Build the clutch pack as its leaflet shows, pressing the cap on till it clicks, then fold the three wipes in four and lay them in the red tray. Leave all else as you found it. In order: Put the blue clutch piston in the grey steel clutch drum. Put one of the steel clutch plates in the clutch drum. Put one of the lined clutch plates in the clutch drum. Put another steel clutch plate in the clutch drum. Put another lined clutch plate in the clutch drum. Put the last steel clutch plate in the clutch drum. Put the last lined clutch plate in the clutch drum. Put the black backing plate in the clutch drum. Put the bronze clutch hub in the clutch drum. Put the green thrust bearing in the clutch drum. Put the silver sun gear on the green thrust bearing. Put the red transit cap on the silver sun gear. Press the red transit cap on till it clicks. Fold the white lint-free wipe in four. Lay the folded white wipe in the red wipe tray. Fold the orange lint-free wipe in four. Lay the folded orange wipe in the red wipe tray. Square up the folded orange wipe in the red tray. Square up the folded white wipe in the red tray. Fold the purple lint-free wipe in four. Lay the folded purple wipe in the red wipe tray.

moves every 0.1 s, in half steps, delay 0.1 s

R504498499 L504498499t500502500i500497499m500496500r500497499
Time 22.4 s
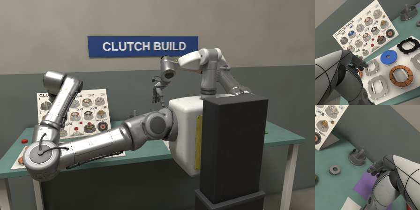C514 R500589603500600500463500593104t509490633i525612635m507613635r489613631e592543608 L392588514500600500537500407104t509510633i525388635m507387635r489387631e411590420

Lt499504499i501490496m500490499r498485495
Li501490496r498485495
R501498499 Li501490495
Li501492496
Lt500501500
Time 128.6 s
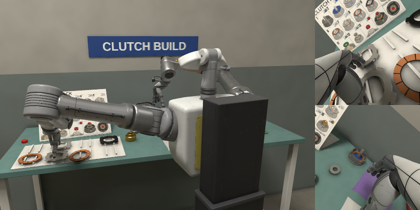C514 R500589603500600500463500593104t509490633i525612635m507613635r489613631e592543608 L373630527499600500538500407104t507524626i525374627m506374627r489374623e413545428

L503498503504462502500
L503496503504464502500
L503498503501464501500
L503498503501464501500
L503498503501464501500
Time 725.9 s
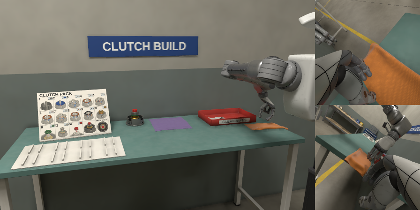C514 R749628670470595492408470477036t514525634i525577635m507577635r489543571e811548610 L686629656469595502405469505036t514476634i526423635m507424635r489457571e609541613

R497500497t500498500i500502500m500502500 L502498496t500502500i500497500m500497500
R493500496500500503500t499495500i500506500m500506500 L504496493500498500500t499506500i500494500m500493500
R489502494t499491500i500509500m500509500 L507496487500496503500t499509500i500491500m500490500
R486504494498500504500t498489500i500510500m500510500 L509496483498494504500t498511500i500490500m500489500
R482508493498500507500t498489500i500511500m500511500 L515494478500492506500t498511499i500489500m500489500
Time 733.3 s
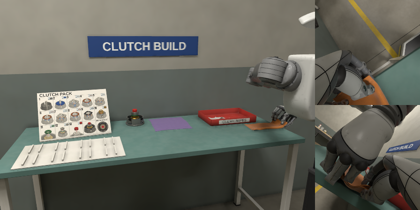C514 R709635659437576484426435481006t517540635i525562635m507563635r489544571e800582606 L712635638438577484426436482005t517460635i526439636m507439636r489457571e647552611

R497502497t501505500i500495500m500496500 Lt501495500i499506499m500506499
R500502497t501505500i500494500m500495500 L500500497t501495500i499507499m500506500
Rt501507499i500493499m500495500 L500500497t501493499m500506499
R501500499t501504499i499492498m500494500 L500500497t501492498m499504498
Ri499495498m500493499 L500500497t502486496i498507498m499507496r500500497
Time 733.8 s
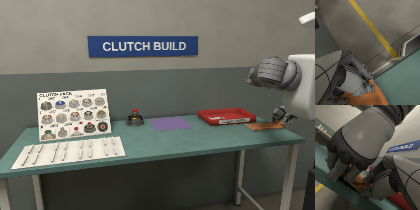C514 R709636659437576484426435481000t517542636i527557637m507558637r489544571e799583606 L713636638438577484426436482000t517459636i526445636m507445637r489457571e648552610

Rt501507498m500497498 Lt502483494i497508497m499508495
Rt502513496i498495498m500496497r500500499 Lt502483495r500500497
Rt502518495i498494498m499494496r500500497 Lt502483495r500500497
Rt503520494i498493498 Lt502482494r500500497
Rt503519494r500500497 Lt502483494r500500497
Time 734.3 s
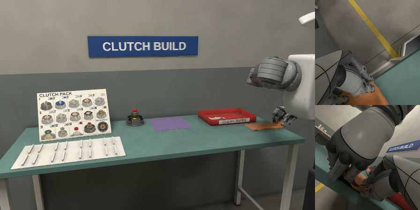C514 R709636659437576484426435481000t517541636i526555636m507556636r489544570e799583606 L713636638438577484426436482000t517459636i526446636m507445636r489457567e648553610

Rt502519494r500500497 Lt502483494r500499497
Rt502518494r500500497 Lt502483494r500499497
Rt502518495r500500497 Lt502482494r500499497
Rt502518495r500501497 Lt502482494
Rt502518494r500501497 Lt502482495r500499498
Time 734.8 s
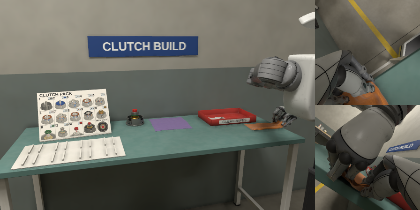C514 R709636659437576484426435481000t517542636i527556636m507557636r489544565e799583606 L713636638438577484426436482000t517459636i525446635m507445636r489455562e648553610

R497496497500500497500t502518494r500501497 L497496497t502482495
R497494497t502517494 L497494497501500499500t502482494r500499499
R496490496502500496500t502517495r500501498 L496490496502500496500t502482494r499499499
R493486496502500496500t502517495 L494486494503500494500t502483494
R492482497502502493500t502517495r500502499 L492484497502500493500t502482494r500499500
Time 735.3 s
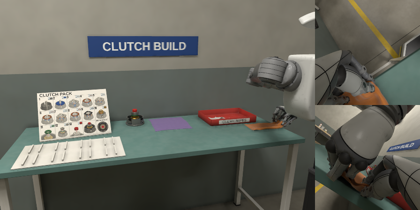C514 R709635659439578485424437481000t517542636i527556636m507557636r489545561e800581606 L713635638439578485425437481000t517459636i526446636m507445636r489454560e645552611

R492480497503502492500t502517494 L492480497503500492500t502482494
R489476497504500490500t502517494 L490478496502500490500t502482494
R487474495503500489500t502517494 L489476494503502489500t502482494
R487472495503500489500t502517495 L489476494503500489500t502482494
R487474495502500490500t502517495e503472514 L490474493503500489500t502482494
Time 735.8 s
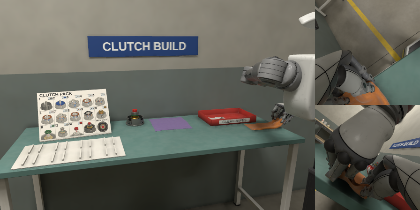C514 R707631659445583487420444480000t517542636i527556636m507557636r489547560e802577608 L711631638445583487420444480000t517459636i526446636m507445636r489453560e638550613

R489476497503500492500t502517495e501472516 L490476493503500492500t502482494
R490478498503500492500t502517495 L489478494503500492500t502482494e473488504
R492480497503500492500t502517495 L490482496502500493500t502482494e480492502
R493484496502500493500t502517494 L493486496500500494500t502482494e484492501
R494488497502500496500t502517494 L496492496502500496500t502482494e489498500
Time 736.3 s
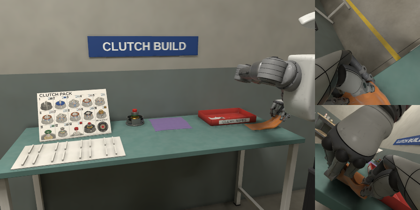C514 R704625659453588488415452479000t517543636i527557636m507557636r489547560e804568611 L709625637453587490415451479000t517459636i525446636m507445636r489453560e629546614

Rt502517494 L497494497t502482494
Rt502517495 Lt502482494
Rt502517495 Lt502482494
Rt502517495 L499498496t502482494
Rt502517495 Lt502482494
R497496497t502517495 Lt502482494
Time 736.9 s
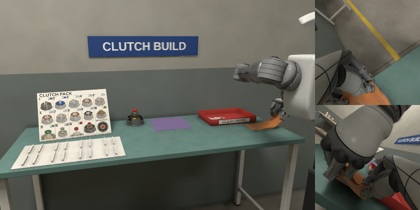C514 R704624659454588489414453479000t517543636i527557636m507557636r489547560e804568611 L709624637454588490414453479000t517459636i525446636m507445636r489453560e628546614

R497494497501500499500t502517494 L496496496t502482494
R494492497t502517494 L493492496500500497500t502482494
R490488496500500497500t502517494 L490488496502500496500t502482494
R486484494502500496500t502517495 L486484494502500496500t502482494
R480478494503500494500t502517495 L482476493502500496500t502482494
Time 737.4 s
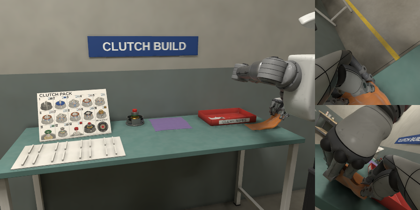C514 R702622658456589489414455479000t517542636i527556636m507557636r489547560e804566612 L707622636456589491413455479000t517459636i526446636m507445636r489453560e624545614

R476472492504500493500t502517495 L478472491503500494500t502482494
R471466489504500493500t502517495 L472466491504500493500t502482494
R468464489506502492500t502517494 L468464489503500492500t502482494
R465458489506502492500t502517494 L465460489504502490500t502482494
R462456489506502492500t502517495 L463456488504502490500t502482494
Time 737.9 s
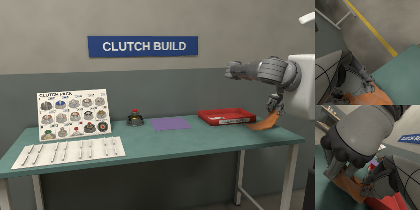C514 R695614657462592493410462478000t517543636i527557636m507557636r489547560e802559616 L700614635462592495410462478000t517459636i526446636m507445636r489453560e612541613

R462456489506500489500t502517495 L462456486504500490500t502482494
R462456489506500489500t502517495e481460526 L461456488502500490500t502482494
R461454488506502492500t502517494 L462456489502500490500t502482494
R461454488506502492500t502517494 L463456488504500490500t502482494
R463456488506500489500t502517494 L463456488504500490500t502482494
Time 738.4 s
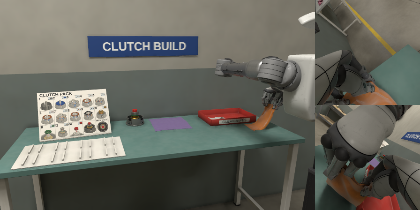C514 R685603655471596498407471477000t517543636i527557636m507557636r489547560e798549622 L691602632471596499407472477000t517459636i525446636m507445636r489453560e596537610

R462456489506500489500t502517495 L462456489504500490500t502482494
R461456491504500490500t502517495 L463456491503500492500t502482494
R462454492506500492500t502517495 L463456491502500490500t502482494
R466454494504500490500t502517494 L465454492502500490500t502482494e451478478
R466454494504500490500t502517494e480484517 L466454494502500490500t502482494e455474476
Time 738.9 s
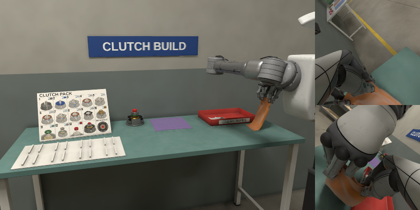C514 R676591653480598502405481476000t517543636i527557636m507557636r489547560e791540628 L682591631481598502405482476000t517459636i525446636m507445636r489453560e582532604

R465452495503500492500t502517494e460464525 L466452496503500492500t502482494
R465454498503500492500t502517495e460460525 L466454496503500492500t502482494
R465450498503500492500t502517495 L466452496500500492500t502482494
R469454496503500492500t502517495 L469456496500500492500t502482494
R480470497t502517494 L480472497t502482494
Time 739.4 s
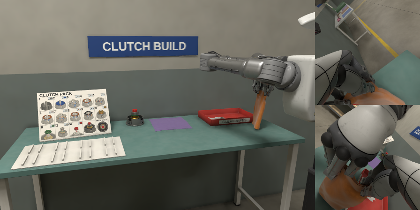C514 R668579653488599504403490476000t517543636i527557636m507557636r489547560e781531633 L673579631489599504403490476000t517459636i525446636m507445636r489453560e571527597

R493490498t502517494 Lt502482494
R500498500500500500500t502517495 Lt502482494
Rt502517495 Lt502482494
Rt502517495 L500498497t502482494
Rt502517494 Lt502482494
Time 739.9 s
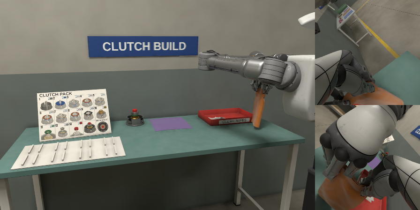C514 R667578653489599504403490476000t517543636i527557636m507557636r489547560e780531634 L673578631489599504403490476000t517459636i525446636m507445636r489453560e570526596

R496494496501500499500t502517494 L496494496501500499500t502482494
R484478498502500496500t502517494 L484478498502500496500t502482494
R472462499503500492500t502517495 L472462499502500493500t502482494
R462458503503500492500t502517495 L463456502503500492500t502482494
R459460509503500492500t502517495 L460460508503500492500t502482494
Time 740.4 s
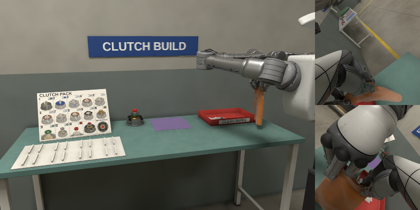C514 R663573653493600505403494476000t517543636i527557636m507557636r489547560e776528636 L669573631493600505403494476000t517459636i525446636m507445636r489453560e567525593

R460464516502500493500t502517494 L460466516502500493500t502482494
R460470525503500494500t502517494 L460472525500500494500t502482494
R461480532t502517495 L461480532t502482494
R464488535501500499500t502517495 L464486535t502482494
R465492539t502517495e449496510 L465492536500500500500t502482494e496496496
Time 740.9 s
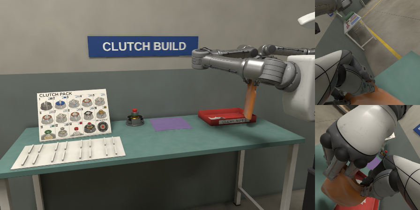C514 R652565661498600506403500476000t517543636i527557636m507557636r489547560e760523640 L657565639498600506403500476000t517459636i525446636m507445636r489453560e559523586

R467494540t502517494 L465494539t502482494
R465496539t502517494 L465496539t502482494
R465498539t502517495 L465498539t502482494
R467496540t502517495 L467498540t502482494
R467496540t502517495 L468496539t502482494
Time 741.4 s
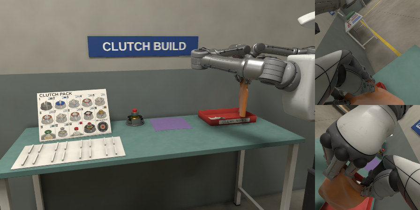C514 R642565672498600506403500476000t517543636i527557636m507557636r489547560e746523642 L648565651498600506403500476000t517459636i525446636m507445636r489453560e559523586

R467496540t502517494 L468496539t502482494
R467498540t502517494 L468496539t502482494
R467496540t502517495 L467498540t502482494
R468496539t502517495 L468498539t502482494
R469496537t502517495 L469498535t502482494e512504513
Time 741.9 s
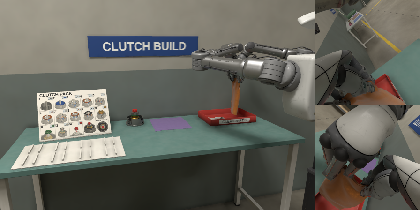C514 R633564684498600506403500476000t517543636i527557637m507557636r489547560e730524642 L638564662498600506403500476000t517459636i525446636m507445636r489453560e560525588

R472498535t502517494 L471496533t502482494e511500509
R475496529t502517494e428492486 L475496529t502482494e512502510
R481498524t502517495 L481496524t502482494e512504510
R485496519t502517495 L485496519t502482494
R490498512t502517495 L491498514t502482494
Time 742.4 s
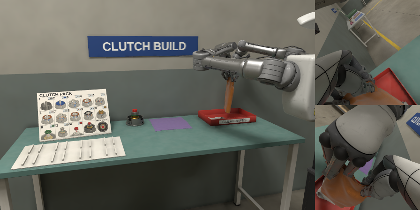C514 R626564692498600506403500476000t517543636i527557637m507557636r489547560e717522639 L632564670498600506403500476000t517459636i525446636m507445636r489453560e562524589

R496496507t502517494 L496496507t502482494
R500498503t502517494 L500496503t502482494
Rt502517495 Lt502482494
R504498496t502517495 L503498497t502482494
Rt502517495 Lt502482494
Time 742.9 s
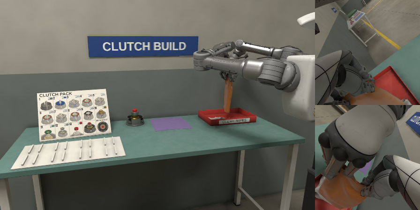C514 R625564694498600506403500476000t517543636i527557637m507557636r489547560e710522637 L630564672498600506403500476000t517459636i525446636m507445636r489453560e563525590

Rt502517494 Lt502482494
Rt502517494 Lt502482494
Rt502517495 Lt502482494
Rt502517495 Lt502482494
Rt502517495 Lt502482494 B505500500
Rt502517494 Lt502482494 B514500500
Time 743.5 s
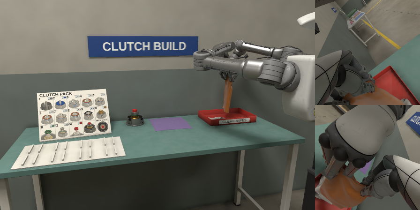C514 R625564694498600507403500476000t517543636i527557637m507557636r489547560e710522638 L630564672498600506403500476000t517459636i525446636m507445636r489453560e563525591

Rt502517494 Lt502482494 B523500500
Rt502517495 Lt502482494 B526500500
Rt502517495 L501502504t502482494 B522500500
Rt502517495 Lt502482494 B512500500
Rt502517494 Lt502482494
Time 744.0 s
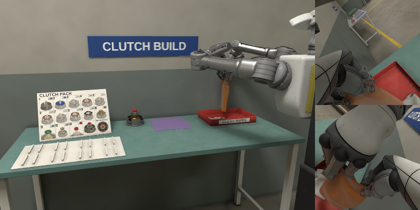C514 R621565706498600506403500476000t517543636i527557637m507557636r489547560e707522647 L627566684498600505403500476000t517459636i525446636m507445636r489453560e561525600

Rt502517494 L508486479503500500500t502482494
Rt502517494 Lt502482494
Rt502517495 Lt502482494
Rt502517495 Lt502482494
Rt502517495 Lt502482494
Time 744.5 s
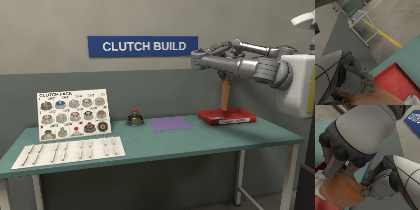C514 R622564705498600507403500476000t517543636i527557637m507557636r489547560e707522648 L628564682498600507403500476000t517459636i525446636m507445636r489453560e560525601

Rt502517494 Lt502482494
Rt502517494 Lt502482494
Rt502517495 Lt502482494
Rt502517495 Lt502482494
R504500496t502517495 L503500500t502482494
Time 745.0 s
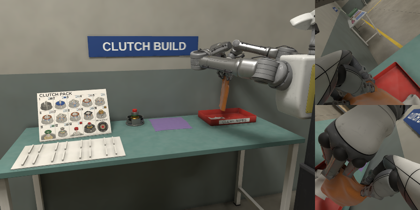C514 R622564704498600507403500476000t517543636i527557637m507557636r489547560e708522648 L628564682498600507403500476000t517459636i525446636m507445636r489453560e560525601

Rt502517494 Lt502482494
Rt502517494 Lt502482494
Rt502517495 Lt502482494
Rt502517495 Lt502482494
R504498496t502517495 Lt502482494
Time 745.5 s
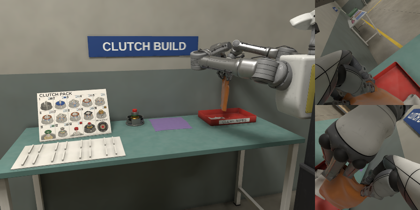C514 R622564705498600507403500476000t517543636i527557637m507557636r489547560e708522648 L628564683498600507403500476000t517459636i525446636m507445636r489453560e560525601

Rt502517494 Lt502482494
Rt502517494 Lt502482494
Rt502517495 Lt502482494
Rt502517495 Lt502482494
Rt502517495 Lt502482494
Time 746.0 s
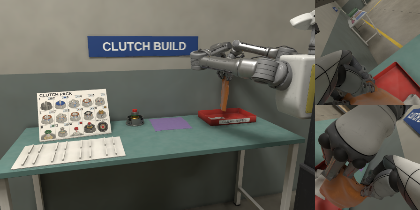C514 R622564705498600506403500476000t517543636i527557637m507557636r489547560e708522648 L628564683498600507403500476000t517459636i525446636m507445636r489453560e560525601

Rt502517494 Lt502482494
Rt502517494 Lt502482494
R506500494t502517494 L503500497t502482494
R507502496t502517495 L504502496t502482494
R510508496t502517495 L509506497t502482494
R511512495t502517495 L511510497t502482494
R516516496t502517494 L514516497t502482494
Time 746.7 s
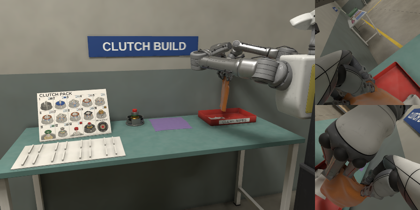C514 R623565705498600507403500476000t517543636i527557637m507557636r489547560e709523648 L628565682498600507403500476000t517459636i525446636m507445636r489453560e560526601

R517520495t502517494 L516520496t502482494
R518524496t502517495 L518524496t502482494
R520526498t502517495 L520526498t502482494
R521528496t502517495 L520526498t502482494
R521526496t502517494 L520526498t502482494
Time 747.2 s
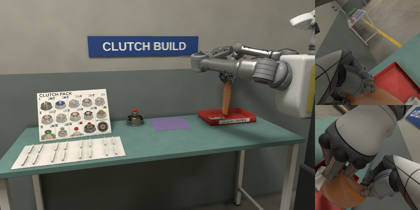C514 R626571704498600507403500476000t517543636i527557637m507557636r489547560e715527650 L632571682498600506403500476000t517459636i525446636m507445636r489453560e561529602

R523526498t502517494 L520526498t502482494
R523524498t502517495 L523524498t502482494
R524522499t502517495 L525522501t502482494
R527522502t502517495 L527520502t502482494
R528520503t502517494 L528518503t502482494
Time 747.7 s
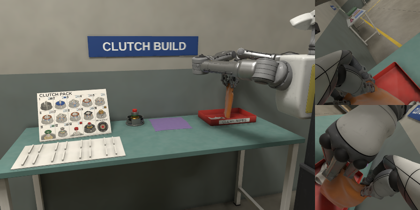C514 R631578705498600507403500476000t517543636i527557637m507557636r489547560e721532652 L637578683498600506403500476000t517459636i525446636m507445636r489453560e564533604

R531518504t502517494e511506503 L528518503t502482494e521508516
R530514502t502517495 L528516503t502482494
R531512504t502517495 L531512504t502482494
R531512504t502517495 L531512504t502482494
R531512504t502517494 L531512504t502482494
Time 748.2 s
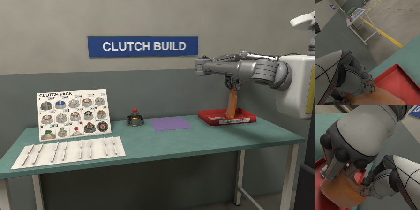C514 R639583706498600507403500476000t517543636i527557637m507557636r489547560e728534653 L644583685498600506403500476000t517459636i525446636m507445636r489453560e568535608

R532510505t502517494 L531510504t502482494
R532510505t502517494 L532508505t502482494
R532508505t502517495 L532506505t502482494
R532508505t502517495 L532506505t502482494
R532508505t502517495 L531508504t502482494
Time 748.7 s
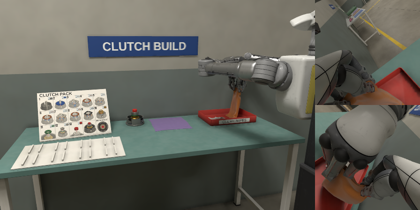C514 R648587709498600507403500476000t517543636i527557637m507557636r489547560e736537653 L653587687498600506403500476000t517459636i525446636m507445636r489453560e575537612

R532508505t502517495 L531510504t502482494
R531510504t502517494 L530512505t502482494
R528514503t502517494 L528514503t502482494e527506513
R525520503t502517494 L524518502t502482494
R524522502t502517495 L523520503t502482494
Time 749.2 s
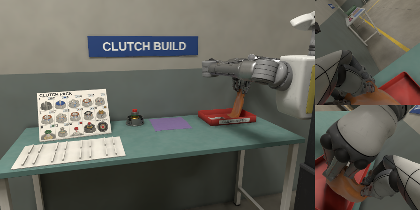C514 R655590710498600507403500476000t517543636i527557637m507557636r489547560e741539653 L661590689498600506403500476000t517459636i525446636m507445636r489453560e580538615

R520524500t502517495 L520524500t502482494
R518524502t502517495 L520524500t502482494
R518526502t502517494 L517526500t502482494
R517526500t502517494 L517526500t502482494
R513528499t502517495 L513528499t502482494
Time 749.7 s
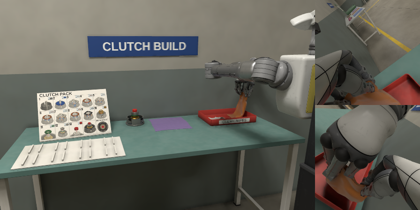C514 R661597712498600507403500476000t517543636i527557637m507557636r489547560e744543653 L666597690498600506403500476000t517459636i525446636m507445636r489453560e585542617

R507528499t502517495 L507530499t502482494
R503528497t502517495e486512500 L503530497t502482494
R500528497t502517494 L500526497t502482494
R500520497t502517494 L499520496t502482494
R500516497t502517495 L499516496t502482494
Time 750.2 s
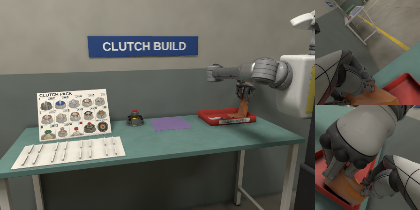C514 R663605712498600506403500476000t517543636i527557637m507557636r489547560e744546652 L668605690498600506403500476000t517459636i525446636m507445636r489453560e587547617

R500510497t502517495 L500510497t502482494
R499506496t502517495 L500506497t502482494
Rt502517494 Lt502482494
Rt502517494 Lt502482494
Rt502517495 Lt502482494
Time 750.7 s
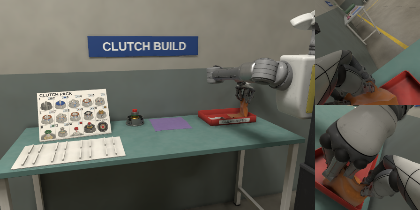C514 R662608712498600507403500476000t517543636i527557637m507557636r489547560e744548652 L668608691498600506403500476000t517459636i525446636m507445636r489453560e587549617

Rt502517495 Lt502482494
Rt502517495 Lt502482494
R502498496t502517494 L500498497t502482494
R503500497t502517494 L502500496t502482494
R503502497t502517494 L503504497t502482494
R501504499t502517495 L504508499t502482494
R503504500t502517495 L506510500t502482494
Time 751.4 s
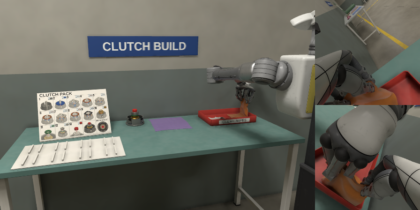C514 R663609712498600507403500476000t517543636i527557636m507557636r489547560e744548652 L669609691498600506403500476000t517459636i525446636m507445636r489453560e588550617

R504506499t502517495 L506510500t502482494
R506506497t502517495 L507512499t502482494e517506506
R506506497t502517495 L507512499t502482494e517504506
R504504499t502517494 L507510499t502482494
R504504499t502517494 L506508500t502482494
